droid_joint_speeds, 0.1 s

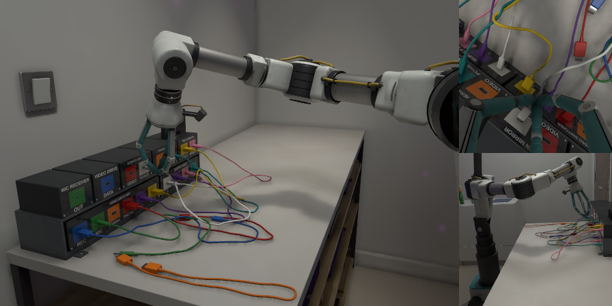R joints 99 38 -77 83 -114 99 130, 708 -211 120, 33 -23 -92, 2 97 -23, 0, tips 0 -9 199, 3 3 200, -3 4 198. Torso joints 246. Base. Camera 199 549 393, 37 -89 -25, -93 -38 -1

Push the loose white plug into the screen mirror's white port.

[0.00, -0.01, 0.00, -0.02, -0.01, -0.01, -0.01, 0.86, 0.000, 0.016, -0.011, -0.020, -0.010, -0.015, 0.016, -0.010, -0.016, 0.000, 0.000, 0.000, 0.00]
